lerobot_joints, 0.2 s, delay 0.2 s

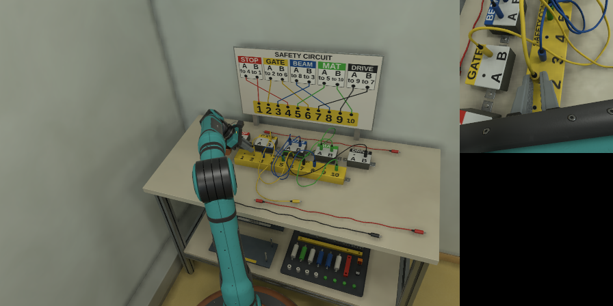R joints -29 8 105 -42 79 -68, 679 177 85, 23 -63 -74, -94 -34 0, 12. Base. Camera -440 -353 1150, 66 38 -66, 39 -91 -14
{"j1.pos": -29.3, "j2.pos": 7.7, "j3.pos": 105.0, "j4.pos": -42.4, "j5.pos": 79.4, "j6.pos": -67.8, "grip.pos": 11, "forward.pos": 0.0, "left.pos": 0.0, "turn_left.pos": 0.0}

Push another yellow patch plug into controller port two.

{"j1.pos": -29.4, "j2.pos": 8.3, "j3.pos": 106.3, "j4.pos": -43.1, "j5.pos": 78.2, "j6.pos": -66.3, "grip.pos": 0, "forward.pos": 0.1, "left.pos": 0.1, "turn_left.pos": 0.0}
